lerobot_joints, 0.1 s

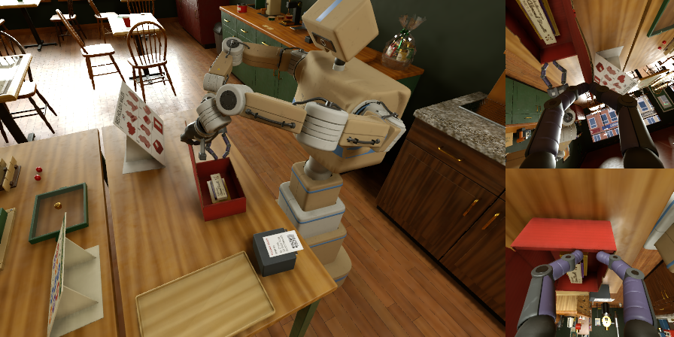R joints 101 29 -116 92 -45 18 -22, 433 -132 100, 0 42 -91, -100 0 0, 19, tips 0 -18 146, 0 18 146. L joints 115 20 -104 67 -47 35 -28, 547 59 327, 21 -64 -74, 96 0 27, 0, tips 0 6 146, 0 -7 147. Torso joints 501. Base. Camera 589 769 825, -25 -71 -66, -95 31 2
{"right_j1.pos": 101.1, "right_j2.pos": 28.9, "right_j3.pos": -116.3, "right_j4.pos": 92.5, "right_j5.pos": -44.7, "right_j6.pos": 18.0, "right_j7.pos": -21.8, "right_grip.pos": 15, "right_thumb_x.pos": 0.0, "right_thumb_y.pos": -17.9, "right_thumb_z.pos": 145.6, "right_index_x.pos": 0.0, "right_index_y.pos": 17.8, "right_index_z.pos": 146.2, "left_j1.pos": 115.2, "left_j2.pos": 19.9, "left_j3.pos": -104.1, "left_j4.pos": 67.3, "left_j5.pos": -47.3, "left_j6.pos": 35.4, "left_j7.pos": -28.2, "left_grip.pos": 0, "left_thumb_x.pos": 0.0, "left_thumb_y.pos": 5.8, "left_thumb_z.pos": 145.8, "left_index_x.pos": 0.0, "left_index_y.pos": -7.2, "left_index_z.pos": 146.6, "t1.pos": 501.3, "forward.pos": 0.0, "left.pos": 0.0, "turn_left.pos": 0.0}

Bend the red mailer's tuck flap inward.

{"right_j1.pos": 100.8, "right_j2.pos": 28.7, "right_j3.pos": -116.4, "right_j4.pos": 92.1, "right_j5.pos": -44.7, "right_j6.pos": 18.0, "right_j7.pos": -21.9, "right_grip.pos": 16, "right_thumb_x.pos": 0.0, "right_thumb_y.pos": -18.3, "right_thumb_z.pos": 146.2, "right_index_x.pos": 0.0, "right_index_y.pos": 17.7, "right_index_z.pos": 147.1, "left_j1.pos": 114.3, "left_j2.pos": 26.8, "left_j3.pos": -100.2, "left_j4.pos": 82.5, "left_j5.pos": -46.1, "left_j6.pos": 24.7, "left_j7.pos": -25.1, "left_grip.pos": 0, "left_thumb_x.pos": 0.0, "left_thumb_y.pos": 3.8, "left_thumb_z.pos": 144.8, "left_index_x.pos": 0.0, "left_index_y.pos": -3.2, "left_index_z.pos": 144.6, "t1.pos": 501.0, "forward.pos": 0.1, "left.pos": -0.2, "turn_left.pos": 0.0}
